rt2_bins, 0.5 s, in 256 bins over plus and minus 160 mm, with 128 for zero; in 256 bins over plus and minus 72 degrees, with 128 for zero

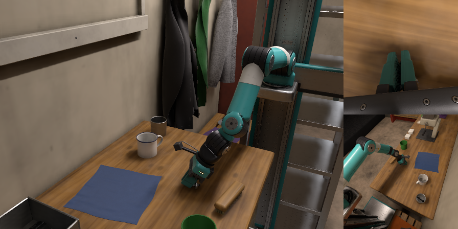R 794 -275 24, 18 -47 -86, -93 -37 0, 6. Camera 1586 52 671, -81 -41 -42, -45 89 2

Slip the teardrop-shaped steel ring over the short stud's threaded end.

0 128 128 125 131 129 128 255
